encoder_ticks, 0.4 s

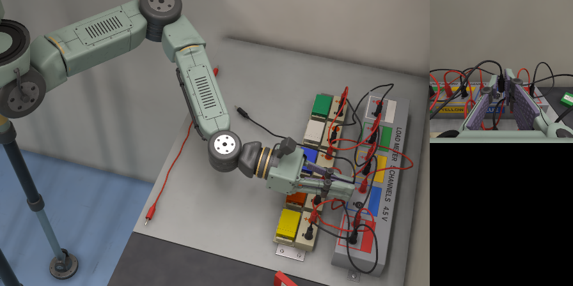R joints -42 90 106 114 12 -54 75, 884 -186 118, 94 -32 -7, -32 -95 0, 12. Torso joints 619. Base. Camera 621 -873 1084, 1 64 -77, 100 -2 -1
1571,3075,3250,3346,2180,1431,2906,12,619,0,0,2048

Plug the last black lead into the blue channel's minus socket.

1596,3057,3252,3274,2194,1474,2897,10,619,0,0,2048
